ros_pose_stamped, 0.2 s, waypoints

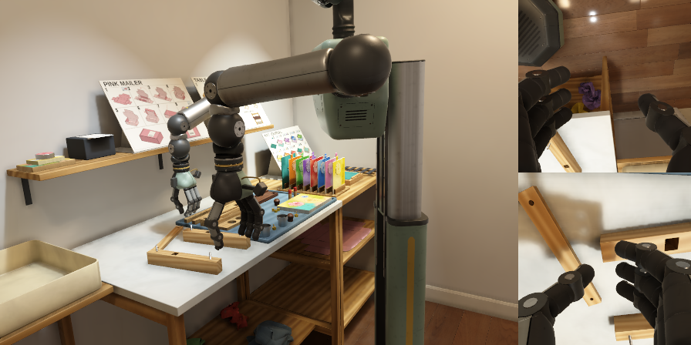R 607 -175 115, -1 0 -100, -89 46 1, 20, tips 0 -19 145, 23 19 147, 0 19 147, -23 18 147. L 375 434 236, 0 0 -100, 70 71 0, 66, tips 0 43 145, 23 -41 147, 0 -41 147, -23 -41 147. Base. Camera 291 1284 560, 3 -98 -21, -100 -1 -6
right_pose: {position: {x: 0.6066, y: -0.1747, z: 0.1146}, orientation: {x: 0.521, y: -0.854, z: -0.003, w: 0.002}}
right_gripper: {position: 0.0203}
right_thumb: {thumb_x: 0.0000, thumb_y: -0.0193, thumb_z: 0.1451}
right_index: {index_x: 0.0230, index_y: 0.0188, index_z: 0.1466}
right_middle: {middle_x: 0.0000, middle_y: 0.0186, middle_z: 0.1471}
right_ring: {ring_x: -0.0230, ring_y: 0.0181, ring_z: 0.1468}
left_pose: {position: {x: 0.3753, y: 0.4338, z: 0.2364}, orientation: {x: 0.380, y: 0.925, z: 0.000, w: 0.000}}
left_gripper: {position: 0.0657}
left_thumb: {thumb_x: 0.0000, thumb_y: 0.0426, thumb_z: 0.1447}
left_index: {index_x: 0.0230, index_y: -0.0408, index_z: 0.1466}
left_middle: {middle_x: 0.0000, middle_y: -0.0408, middle_z: 0.1466}
left_ring: {ring_x: -0.0230, ring_y: -0.0407, ring_z: 0.1468}
base: {forward: 0.0000, left: 0.0000, turn_left: 0.000}

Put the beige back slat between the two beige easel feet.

right_pose: {position: {x: 0.6545, y: -0.1923, z: 0.0916}, orientation: {x: 0.607, y: -0.794, z: 0.002, w: 0.002}}
right_gripper: {position: 0.0408}
right_thumb: {thumb_x: 0.0000, thumb_y: -0.0296, thumb_z: 0.1451}
right_index: {index_x: 0.0230, index_y: 0.0282, index_z: 0.1463}
right_middle: {middle_x: 0.0000, middle_y: 0.0286, middle_z: 0.1461}
right_ring: {ring_x: -0.0230, ring_y: 0.0279, ring_z: 0.1465}
left_pose: {position: {x: 0.3755, y: 0.4347, z: 0.2361}, orientation: {x: 0.378, y: 0.926, z: -0.004, w: 0.003}}
left_gripper: {position: 0.0659}
left_thumb: {thumb_x: 0.0000, thumb_y: 0.0430, thumb_z: 0.1447}
left_index: {index_x: 0.0230, index_y: -0.0411, index_z: 0.1466}
left_middle: {middle_x: 0.0000, middle_y: -0.0411, middle_z: 0.1467}
left_ring: {ring_x: -0.0230, ring_y: -0.0410, ring_z: 0.1468}
base: {forward: 0.0001, left: 0.0004, turn_left: -0.001}
